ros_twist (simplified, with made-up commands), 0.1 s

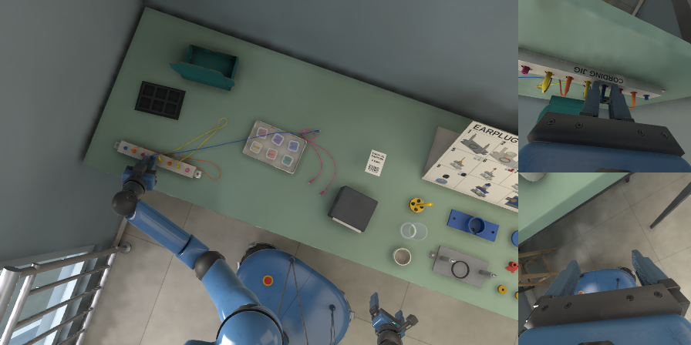R 298 -183 766, 48 7 -87, -2 -99 -10, 94. L 242 749 839, 59 28 -76, -42 91 0, 20. Base. Camera 303 349 2245, 8 6 -99, 57 -82 0

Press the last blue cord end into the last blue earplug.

right_twist: {linear: {x: 0.000, y: 0.000, z: 0.000}, angular: {x: 0.00, y: 0.00, z: 0.00}}
right_gripper: {position: 0.094}
left_twist: {linear: {x: 0.001, y: 0.000, z: 0.008}, angular: {x: 0.00, y: 0.00, z: 0.00}}
left_gripper: {position: 0.020}
cmd_vel: {linear: {x: 0.000, y: 0.000}, angular: {z: 0.00}}
